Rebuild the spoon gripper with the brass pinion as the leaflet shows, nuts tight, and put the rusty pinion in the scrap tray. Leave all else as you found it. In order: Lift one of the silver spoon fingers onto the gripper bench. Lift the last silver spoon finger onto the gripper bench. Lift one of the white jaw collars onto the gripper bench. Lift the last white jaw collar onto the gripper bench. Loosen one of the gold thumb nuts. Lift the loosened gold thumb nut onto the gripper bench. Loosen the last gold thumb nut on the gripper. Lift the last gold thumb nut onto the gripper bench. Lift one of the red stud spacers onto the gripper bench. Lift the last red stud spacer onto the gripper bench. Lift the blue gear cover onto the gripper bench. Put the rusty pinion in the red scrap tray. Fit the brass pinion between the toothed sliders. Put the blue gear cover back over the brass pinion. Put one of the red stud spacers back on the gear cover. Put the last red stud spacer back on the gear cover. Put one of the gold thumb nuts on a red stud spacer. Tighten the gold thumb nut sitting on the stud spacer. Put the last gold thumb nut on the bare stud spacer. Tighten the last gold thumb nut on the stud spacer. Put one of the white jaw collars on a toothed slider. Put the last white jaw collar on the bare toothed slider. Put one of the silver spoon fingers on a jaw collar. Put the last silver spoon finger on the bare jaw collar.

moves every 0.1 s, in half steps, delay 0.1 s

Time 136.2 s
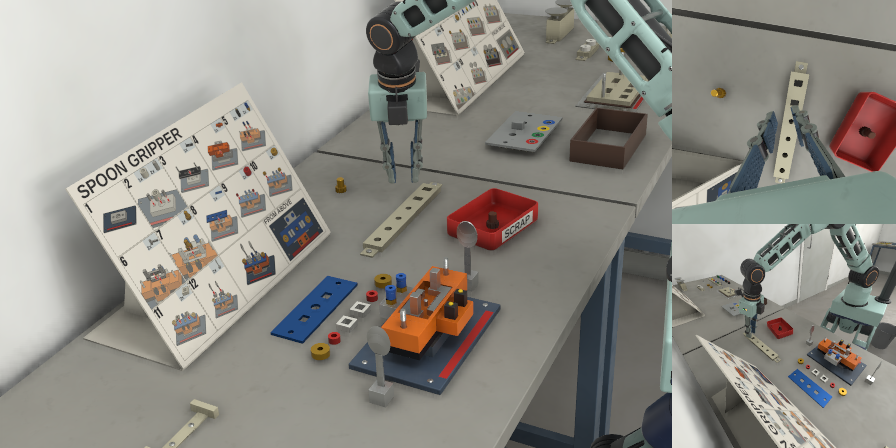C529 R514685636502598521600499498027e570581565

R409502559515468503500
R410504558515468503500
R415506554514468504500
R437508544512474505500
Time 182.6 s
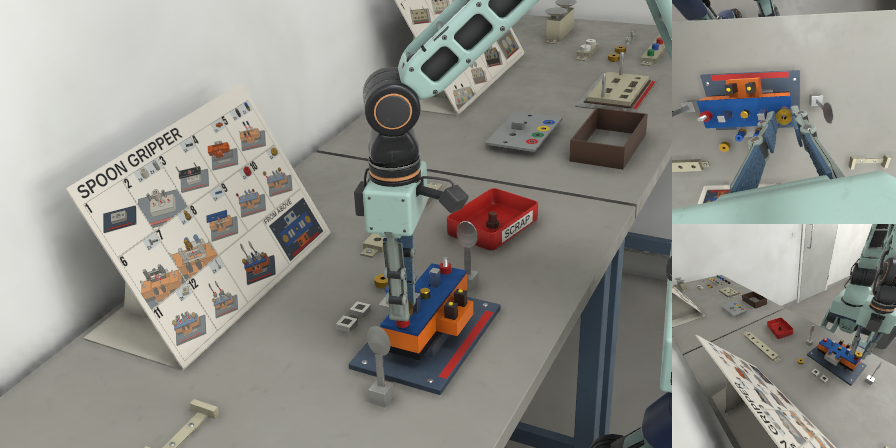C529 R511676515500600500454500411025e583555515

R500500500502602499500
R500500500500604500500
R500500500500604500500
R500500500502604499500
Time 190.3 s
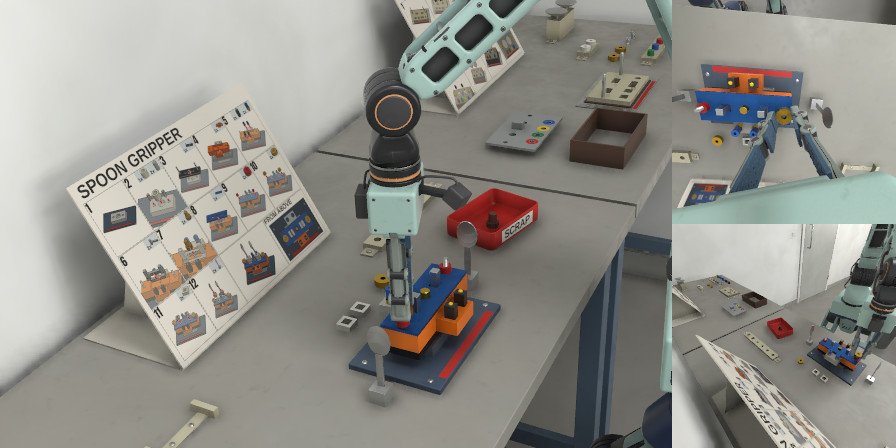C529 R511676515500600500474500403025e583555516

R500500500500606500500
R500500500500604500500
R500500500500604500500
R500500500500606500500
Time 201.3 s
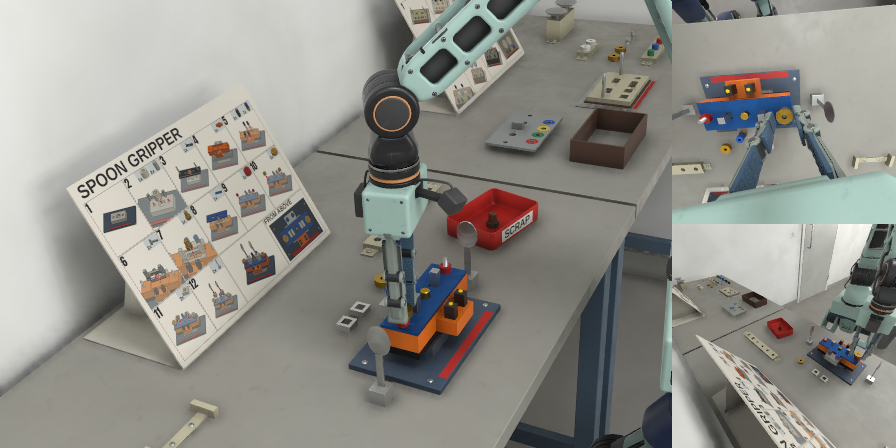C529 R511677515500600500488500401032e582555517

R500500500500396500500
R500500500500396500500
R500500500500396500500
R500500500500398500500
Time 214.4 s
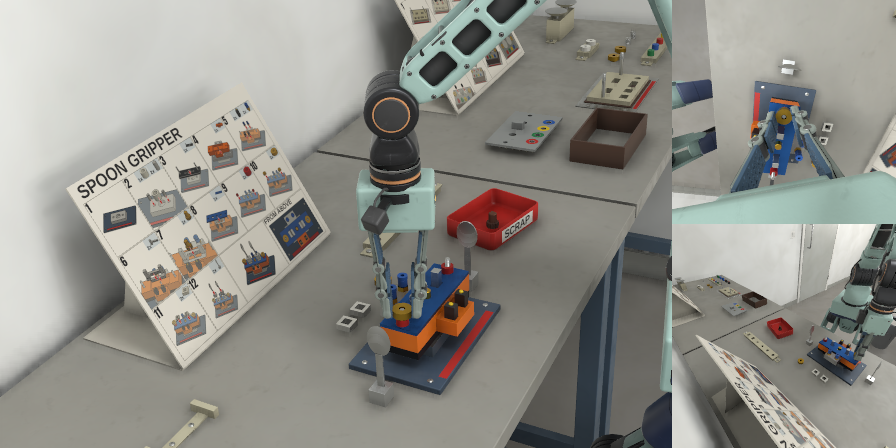C529 R511677515500600500400500510026e582555510

hold
hold
hold
R500484503500498500500
R499470508500494500500
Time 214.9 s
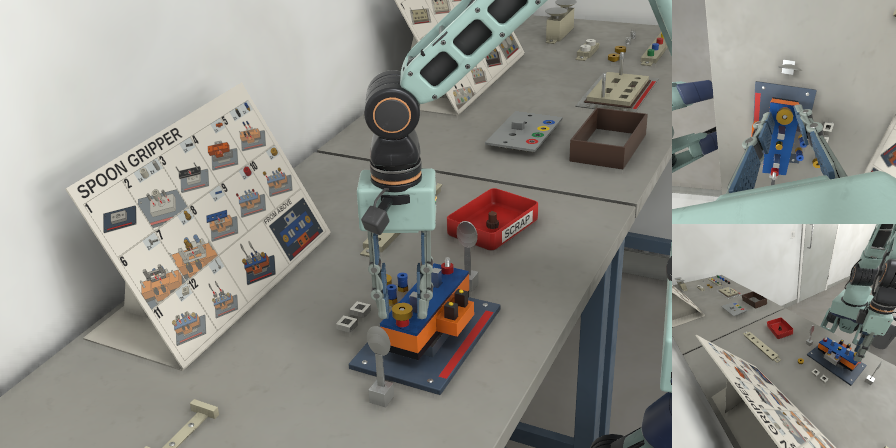C529 R512677515500600500401500510038e583555510

R497472531500482500500
R493486555500472500500
R492494569499466498500
R491496574500464500500
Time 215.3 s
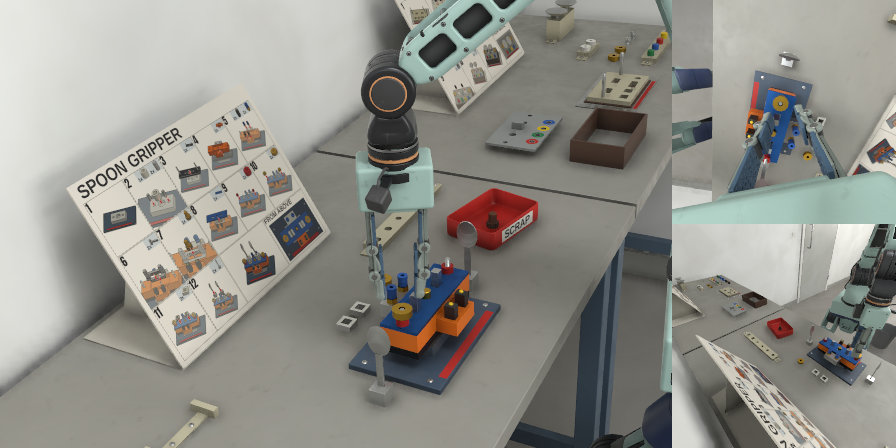C529 R511672523500600500400500495038e584554514

R491498580500462500500
R492500582502462499500
R492502579502464499500
R491504574501464502500
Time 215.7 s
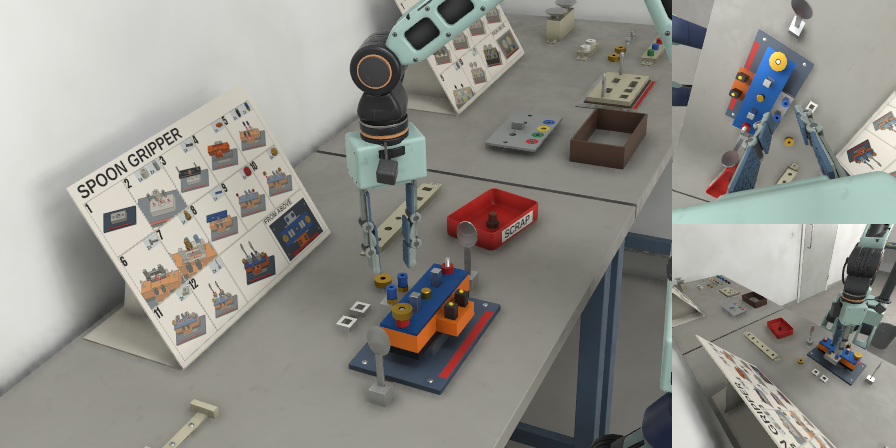C529 R509672539500600500404500471038e581556518

R491508572501464502500
R492512569500462500500
R494520562500462500500
R495526553501464502500
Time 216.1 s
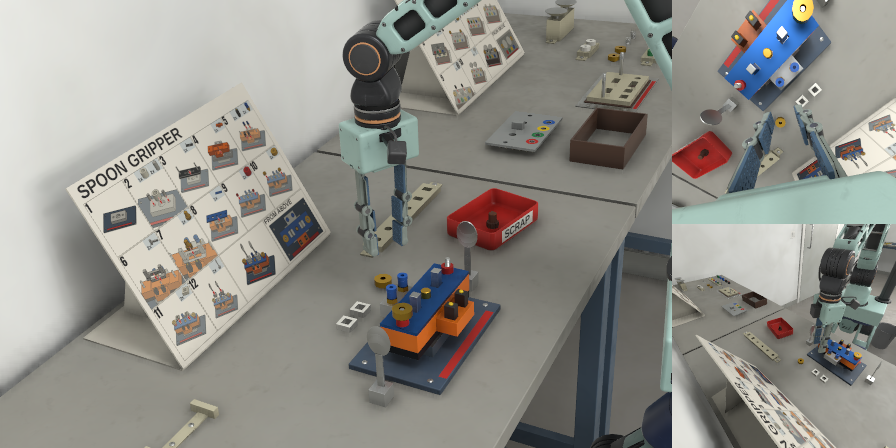C529 R507674556500600499418500443038e576559527

R494534546501464502500
R495542541500464500500
R497548531500466500500
R498550520501468502500
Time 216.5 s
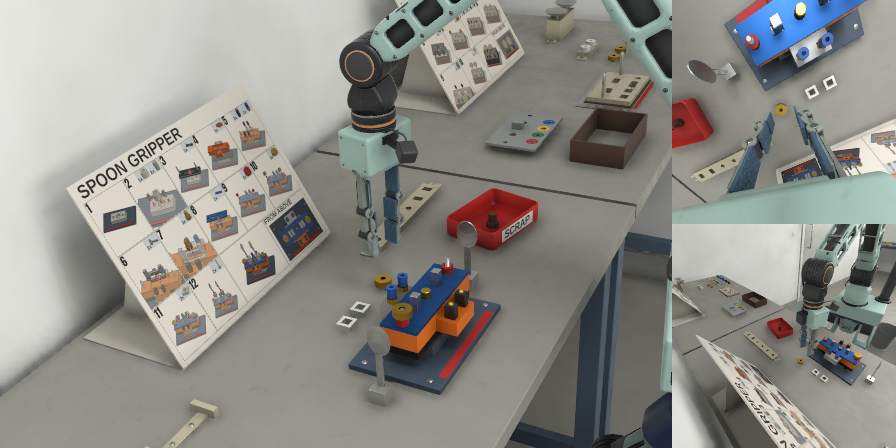C529 R506682566500600499436500423038e570564534

R499546511503474500500
R499534506501482502500
R501520502500490500500
hold
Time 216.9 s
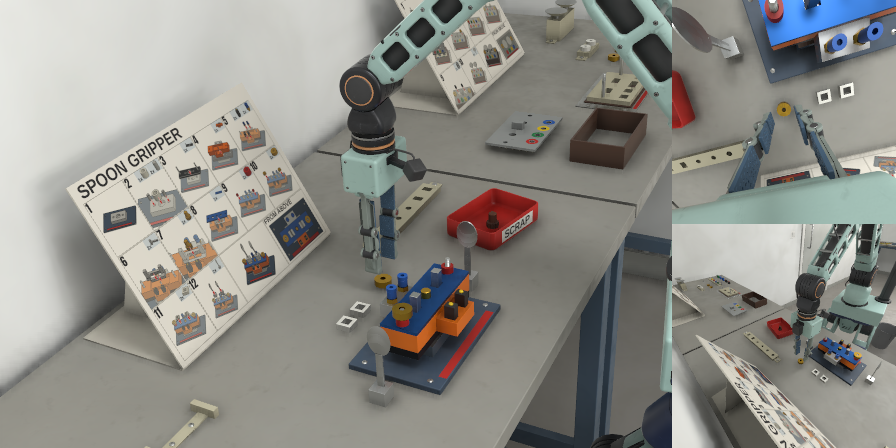C529 R506691568500600500451500413038e567567537

hold
R499498498
hold
hold
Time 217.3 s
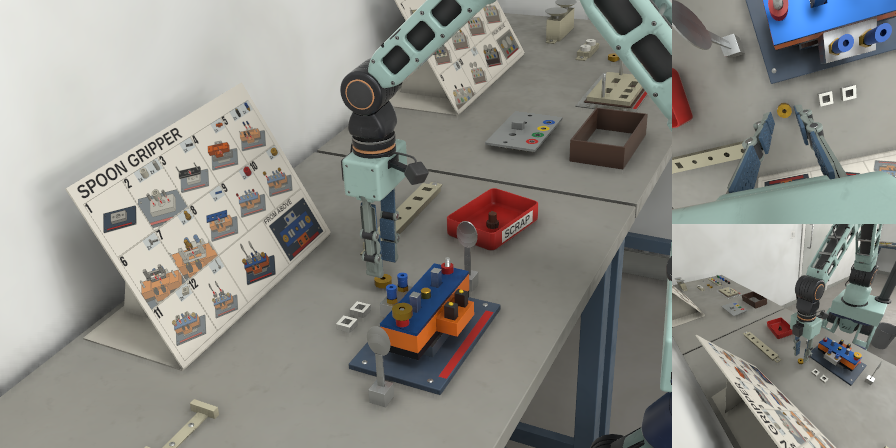C529 R506691568500600500451500413038e567567536

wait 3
R500514500
R500528500
R500534500
R500530500
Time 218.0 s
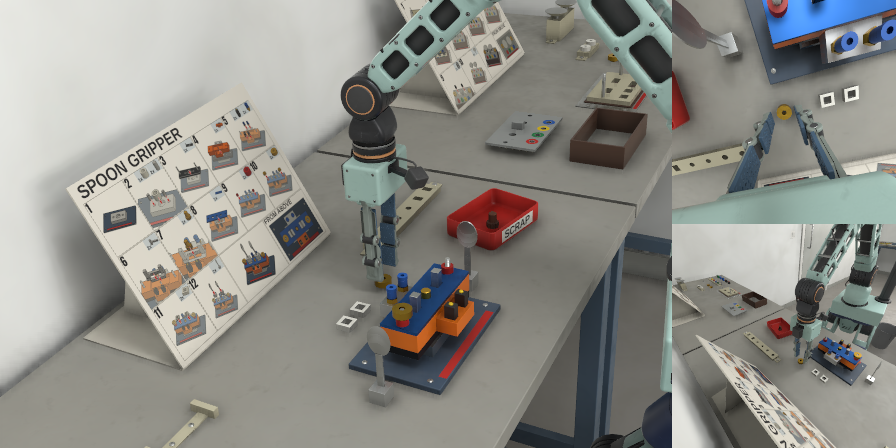C529 R506695568500600500451500413038e565569537

R500516500
hold
R500500500
hold
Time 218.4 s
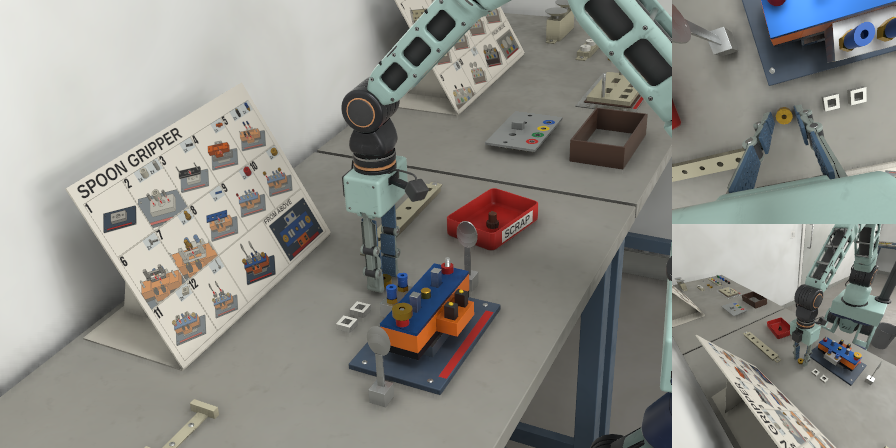C529 R506698568500600500451500413038e564570538

R500500500500500500479
hold
hold
hold
hold
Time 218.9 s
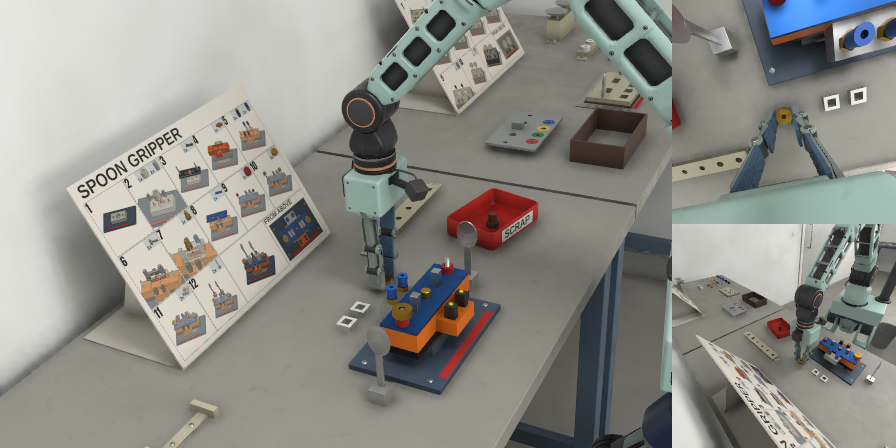C529 R506698568500600500451500413025e564570538

hold
hold
hold
R500484500500494500500
R499464498500484500500
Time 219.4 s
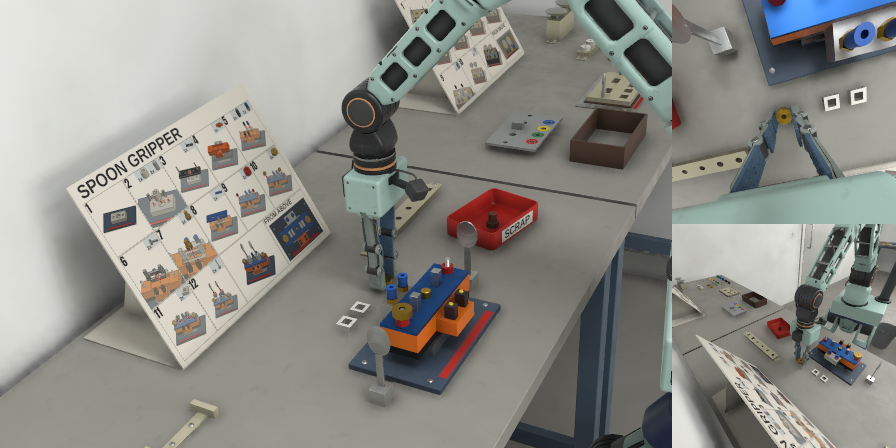C529 R506697568500600500452500412025e565569538

R500446497500458500500
R505434496500432500500
R508432494500418500500
R514434489500412500500
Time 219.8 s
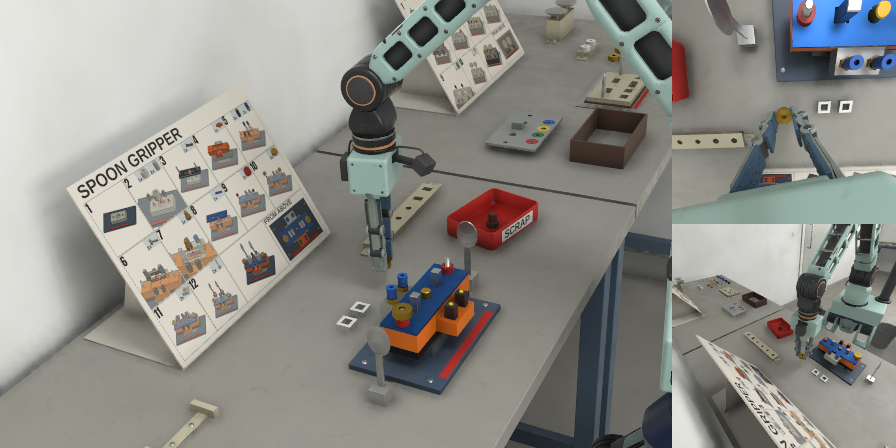C529 R506687567500600500479500402025e570565537

R519440482500410500500
R525448477499410498500
R534460469499410498500
R541472461499410498500
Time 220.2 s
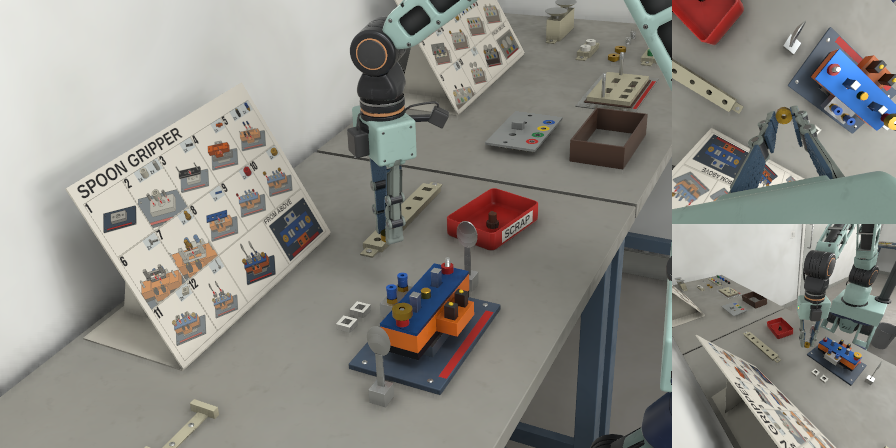C529 R510674564500600501545501411025e581559536

R552482453500408500500
R556494449500410500500
R558502450499416498500
R551506455499422498500
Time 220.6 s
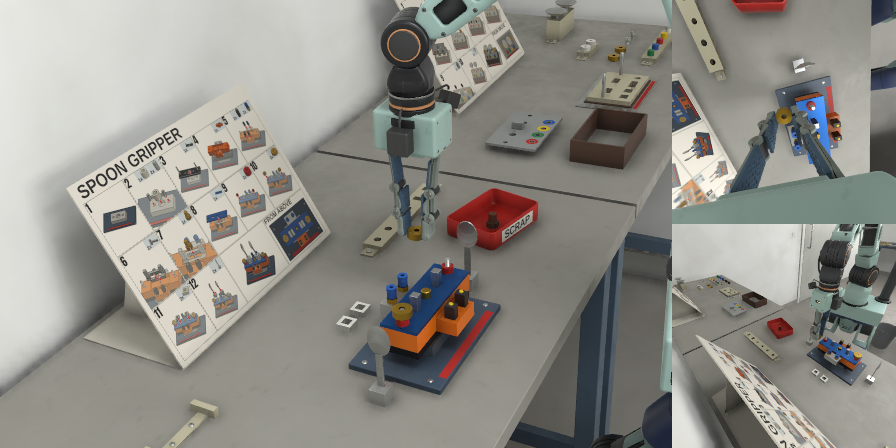C529 R521670554499600501591501459025e592553531

R536510468499440498500
R520514481499460498500
R508510491499480498500
hold
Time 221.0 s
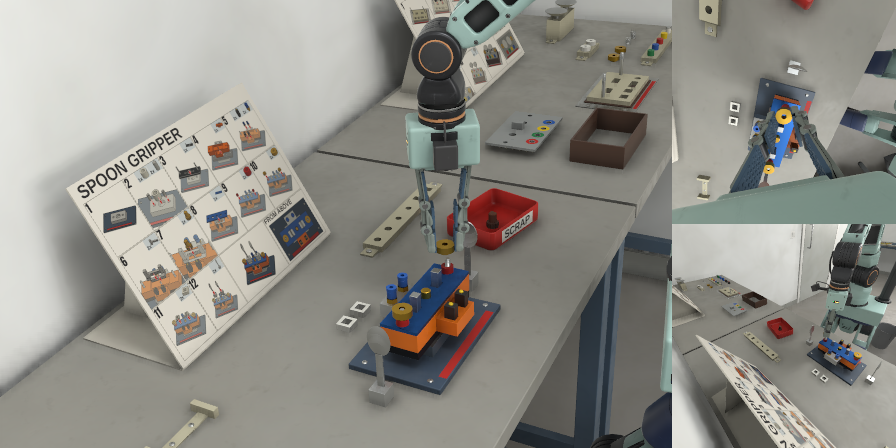C529 R529672546500600500600500506025e598551527

hold
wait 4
R500502500
R501504502
R501506502
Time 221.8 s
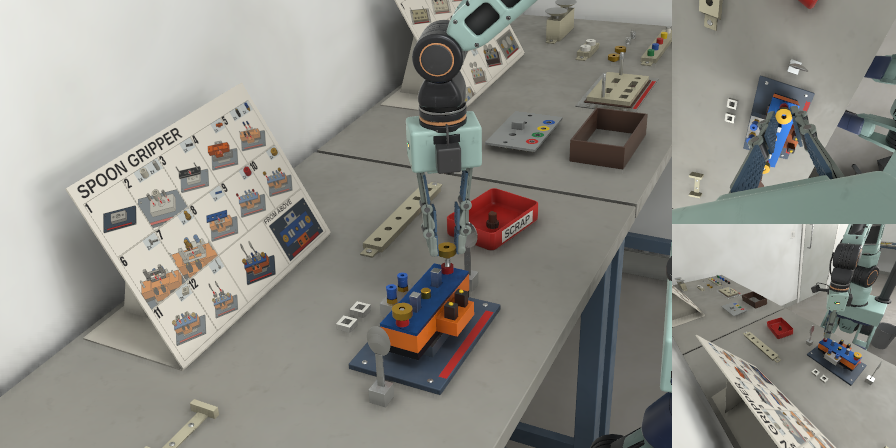C529 R529673546500600500600500506025e598551527

R501508502
R500510500
R500510500
R500508500
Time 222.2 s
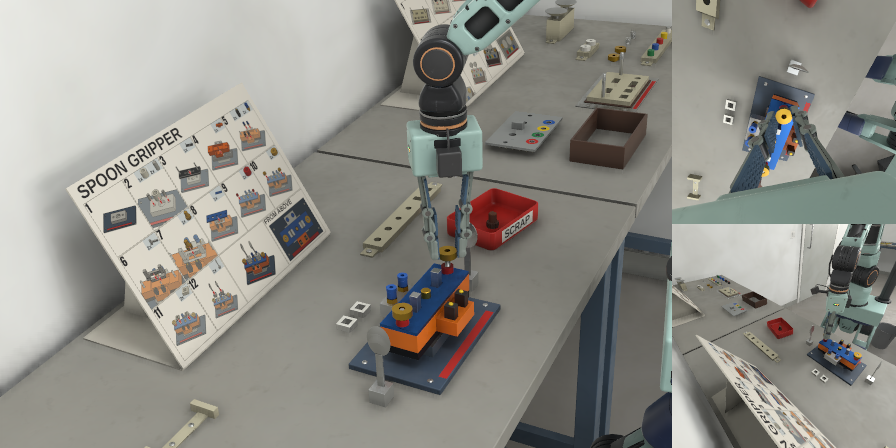C529 R530675546500600500600500506025e597551528

R500508500
R500506500
hold
hold
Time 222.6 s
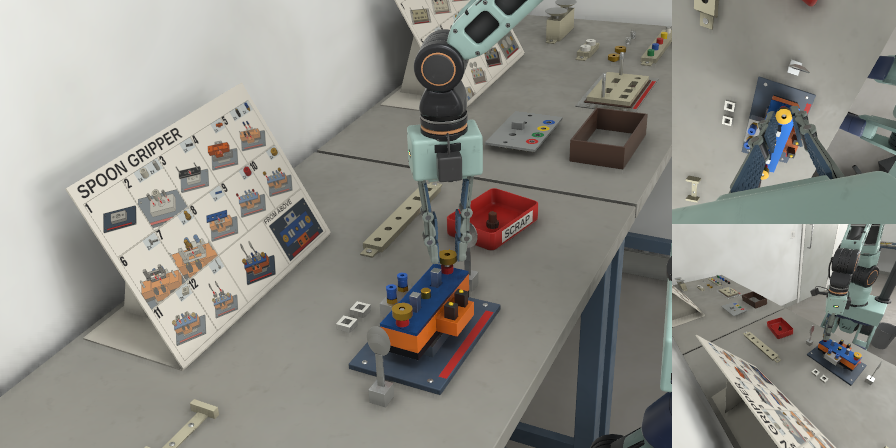C529 R530676546500600500600500506025e596552529

R500504500500544500500
R500504500500588500500
R500504500500606500500
R500504500500608500500
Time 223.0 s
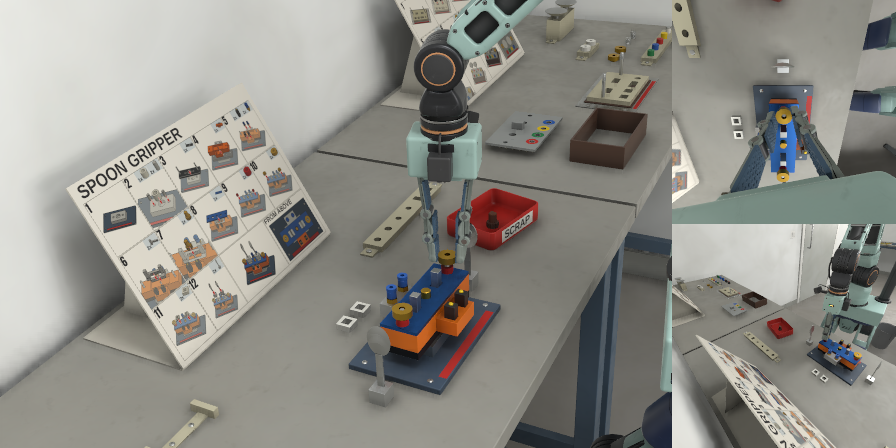C529 R530676546500600500590500457025e596552527

R500504500500608500500
R500504500500608500500
R500504500500608500500
R500504500500608500500
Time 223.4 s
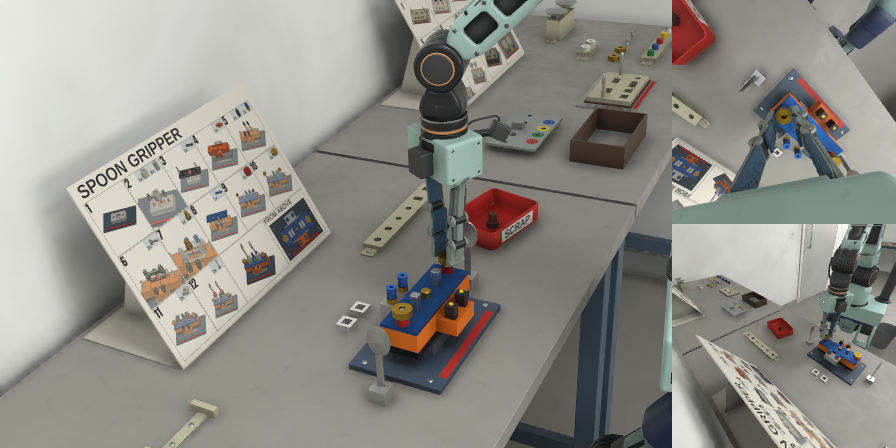C529 R530676546500600500533500405025e595551526

R500504500500608500500
R500504500500608500500
R500504500500606500500
R500504500500608500500
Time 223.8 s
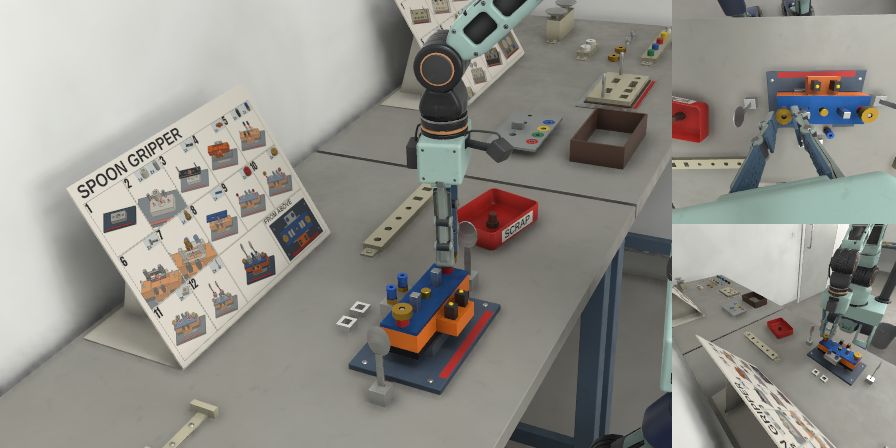C529 R530676546500600500456500410025e595551524

R500504500500608500500
R500504500500606500500
R500504500500606500500
R500504500500608500500
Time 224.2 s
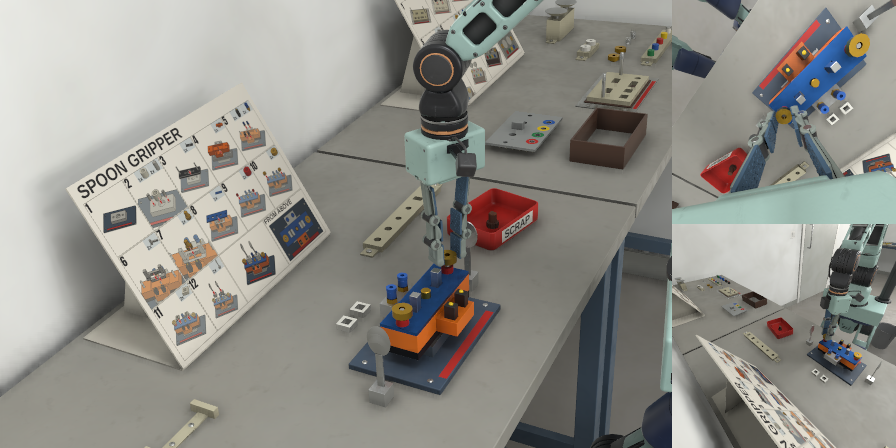C529 R530676546500600500405500468025e594551523

R500504500500610500500
R500504500500608500500
R500504500500606500500
R500504500500606500500
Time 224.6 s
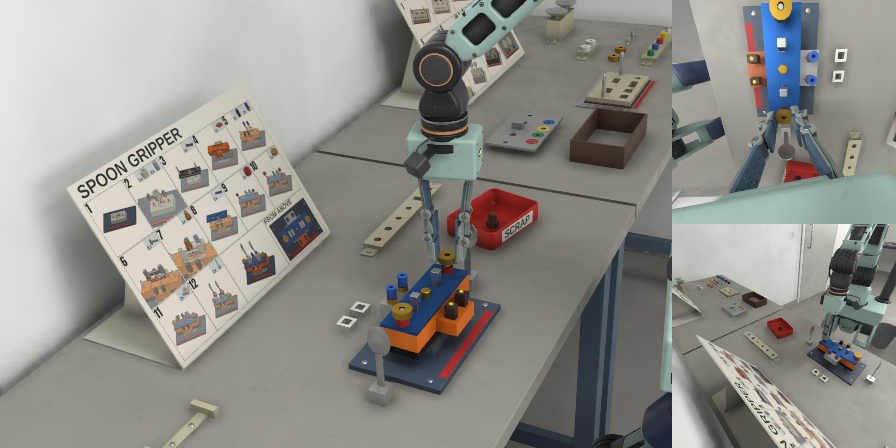C529 R530676546500600500411500546025e594551521

R500504500500606500500
R500504500500606500500
R500504500500608500500
R500504500500600500500
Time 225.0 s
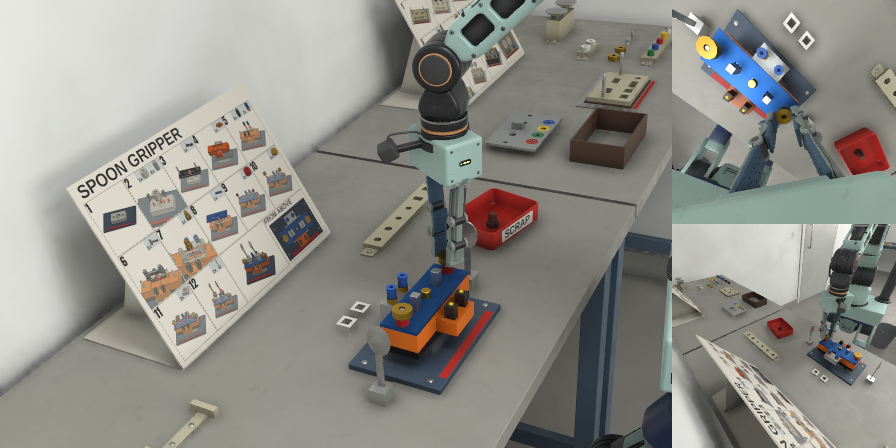C529 R530676546500600500470500595025e593551520

R500504500500564500500
R500504500500524500500
hold
hold
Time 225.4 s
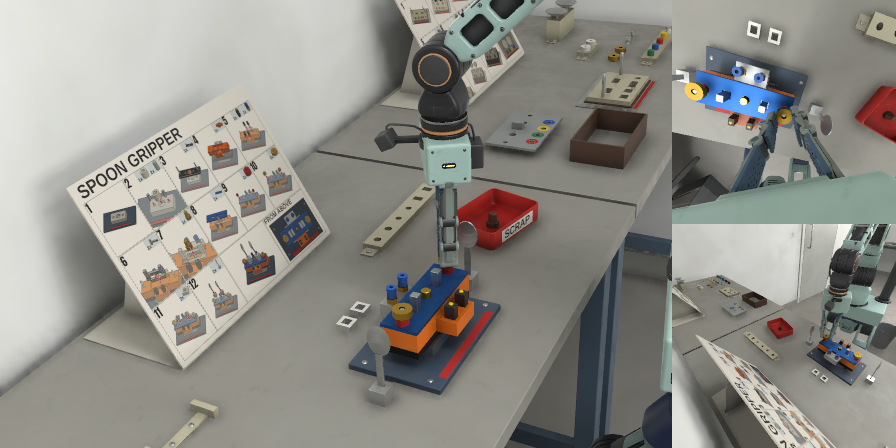C529 R530676546500600500498500600025e593551519

R500500500
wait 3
R500500500500500500510
R500500500500500500507
hold
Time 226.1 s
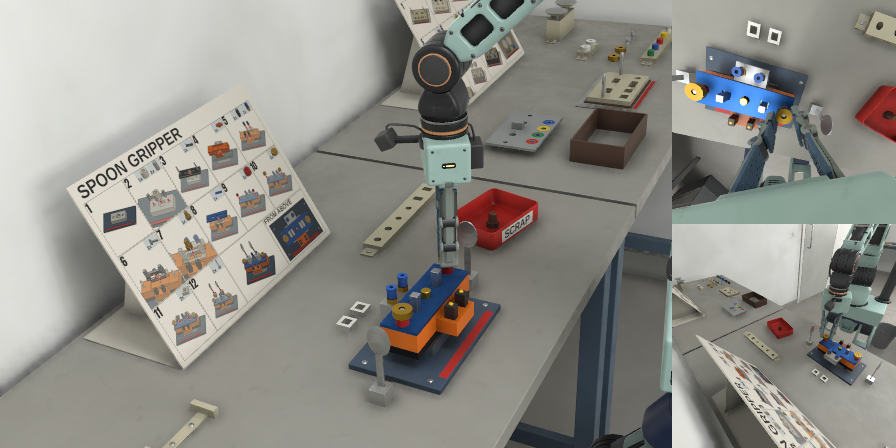C529 R530676546500600500498500600035e593551519

hold
R500500500500498500500
R500502500500464500500
R500504500500422500500
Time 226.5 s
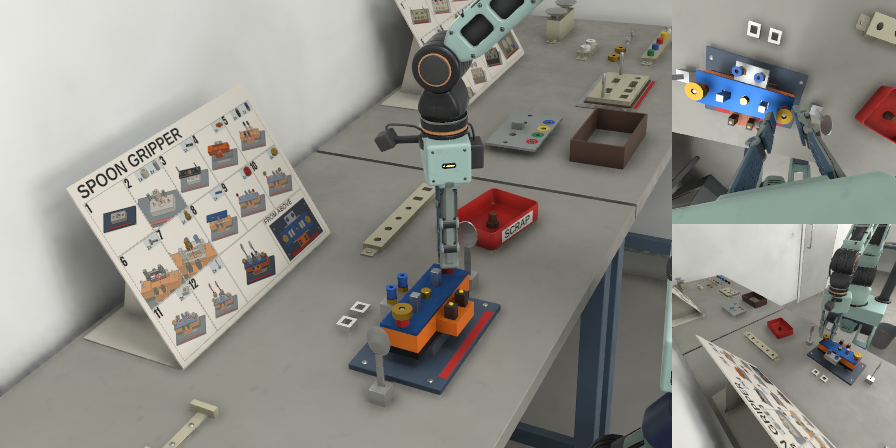C529 R530676546500600500494500600032e593551519

R500502500500402500500
R500500500500396500500
R500500500500394500500
R500500500500396500500
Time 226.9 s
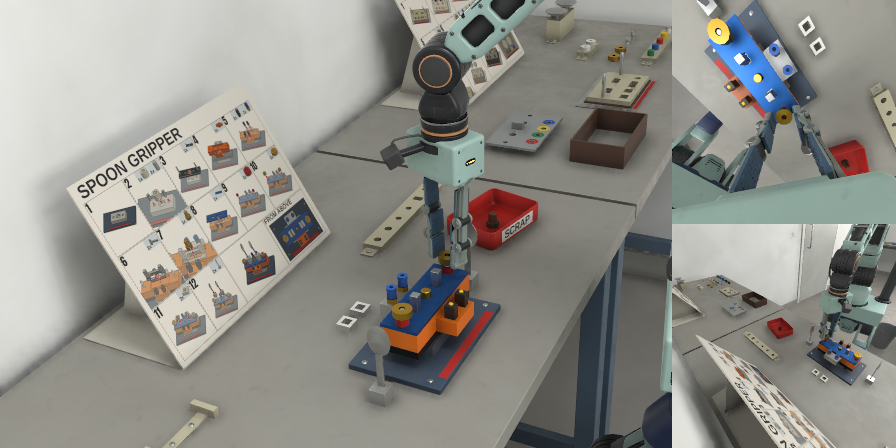C529 R530676546500600500423500564032e593551521

R500500500499394498500
R500500500499398498500
R500500500500396500500
R500500500498394501500
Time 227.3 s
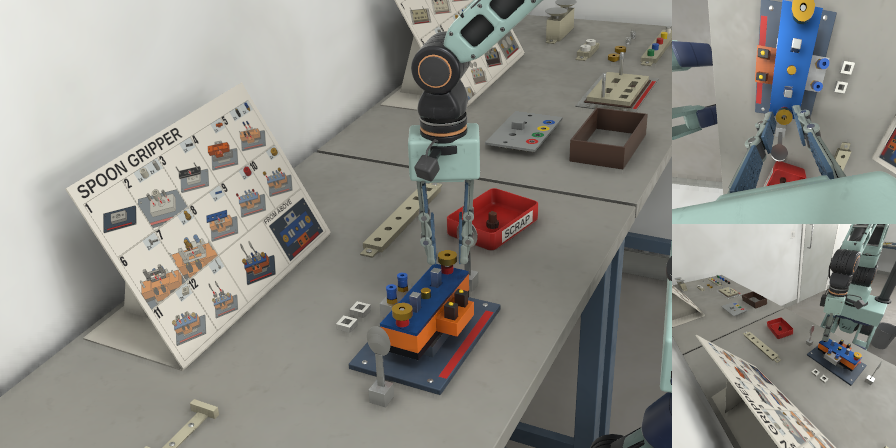C529 R530676546500600500400500500032e593552522

R500500500500394500500
R498500501500394500500
R500500500500394500500
R500500500500396500500
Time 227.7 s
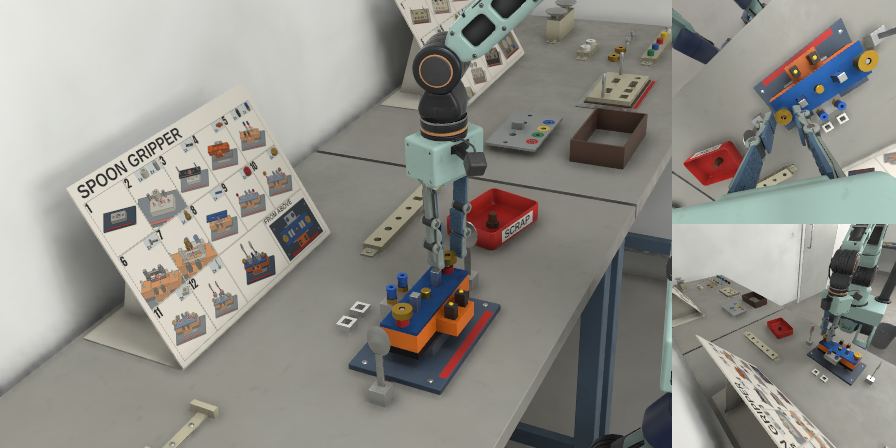C529 R530676546500600500436500423032e594551523

R500500500500394500500
R500500500500396500500
R500500500500396500500
R500500500500396500500
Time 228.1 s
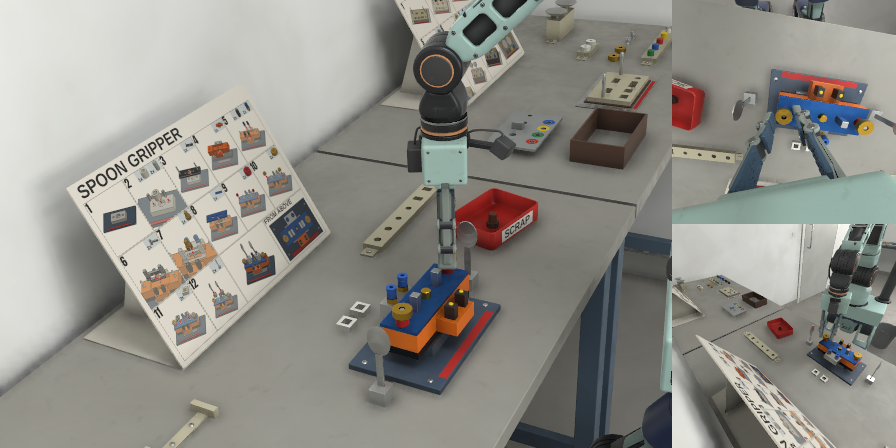C529 R530676546500600500509500400032e595551525

R500500500500394500500
R500500500500394500500
R500502500500396500500
R500502500500396500500
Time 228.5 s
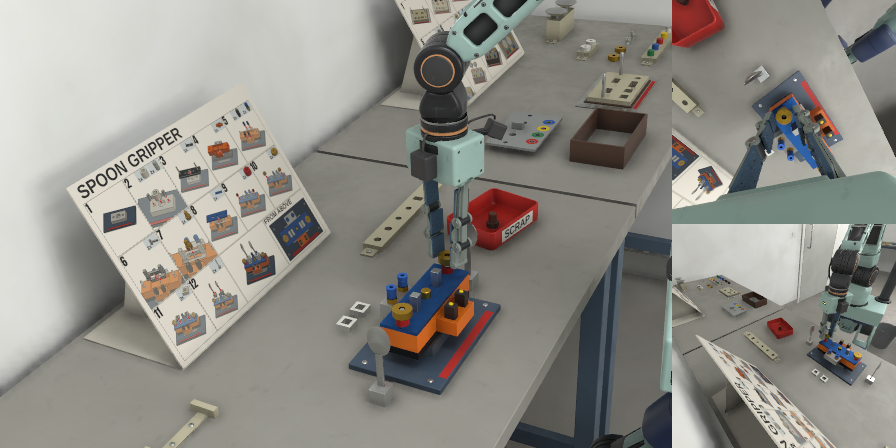C529 R530676546500600500571500429032e595552526

R500500500500396500500
R500500500500396500500
R500500500500396500500
R500500500500396500500
